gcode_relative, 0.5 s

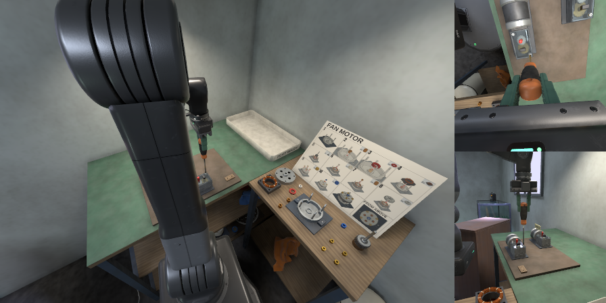R 447 -120 1099, 0 0 -100, 99 12 0, 31. Camera -91 -29 1528, 71 -26 -66, -35 -94 0

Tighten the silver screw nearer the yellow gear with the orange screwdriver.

G91 G1 X-1.6 Y-0.9 Z-0.1 A0.2 B0.0 C-62.6 S0.1
